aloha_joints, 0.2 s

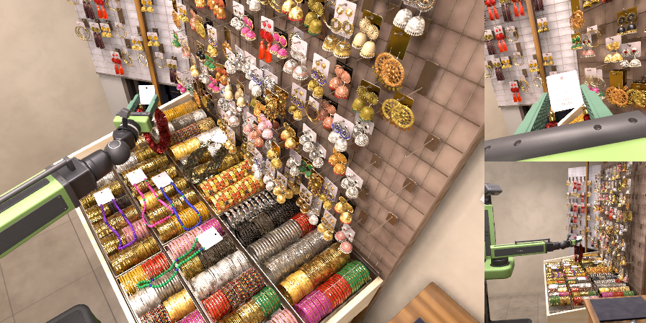R joints -14 42 91 -32 83, 773 320 1053, 69 72 1, 72 -69 9, 55. Torso joints 550. Camera 468 -665 1760, 40 57 -72, 81 -58 0
[-0.242, 0.042, 1.596, -0.566, 1.456, 0.50, 0.550]

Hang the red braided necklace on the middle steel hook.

[-0.200, 0.026, 1.920, -0.632, 1.237, 0.48, 0.550]
